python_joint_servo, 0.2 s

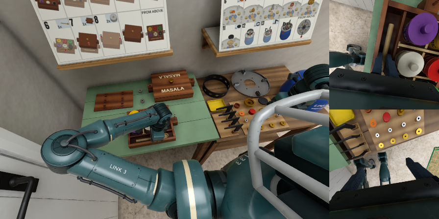R joints 109 57 -82 128 -67 102 -105, 320 -201 153, 0 0 -100, 0 -100 0, 110. L joints -34 118 27 136 94 -80 -23, 306 323 30, -3 25 -97, 99 11 0, 11. Torso joints 234. Base. Camera 33 263 686, 54 -1 -84, -6 -100 -3
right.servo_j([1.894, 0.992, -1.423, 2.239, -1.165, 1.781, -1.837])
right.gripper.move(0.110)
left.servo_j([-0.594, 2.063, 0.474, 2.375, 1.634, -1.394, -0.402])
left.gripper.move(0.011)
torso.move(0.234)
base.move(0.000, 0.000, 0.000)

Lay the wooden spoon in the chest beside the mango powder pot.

left.servo_j([-0.603, 2.066, 0.471, 2.375, 1.626, -1.386, -0.399])
left.gripper.move(0.000)
